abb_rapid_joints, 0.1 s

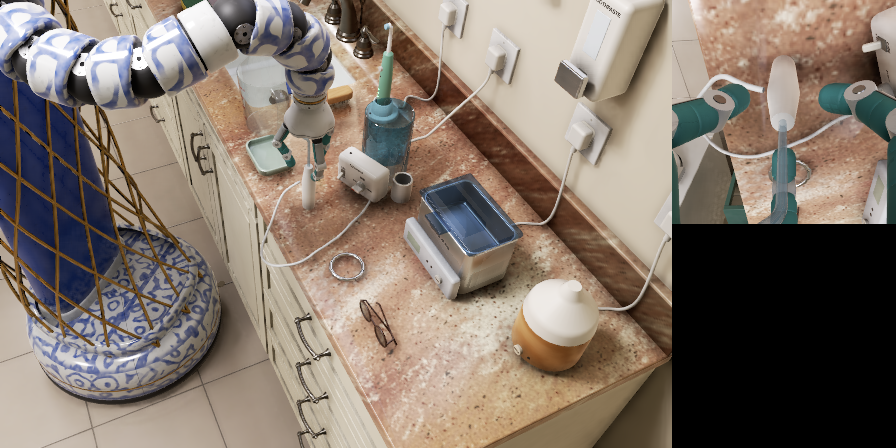R joints -37 5 31 25 66 -36 34, 630 -49 978, -1 0 -100, 98 21 -1, 51, tips 0 -33 147, 29 17 147, -29 17 147. Torso joints 831. Camera 956 -910 1828, -20 64 -74, 94 33 4
MoveAbsJ [-36.8,4.5,31.5,25.0,65.7,-36.1,34.4], vmax, fine, tool0;
g_MoveTo 50.9;
Set_thumb [0.0,-33.1,146.7];
Set_index [29.1,16.8,146.6];
Set_middle [-29.1,16.8,146.6];
Set_torso [830.7];

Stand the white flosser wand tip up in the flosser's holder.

MoveAbsJ [-37.6,4.4,31.3,24.6,64.9,-35.7,33.7], vmax, fine, tool0;
g_MoveTo 42.2;
Set_thumb [0.0,-28.1,146.7];
Set_index [25.8,15.2,146.6];
Set_middle [-25.8,15.2,146.6];
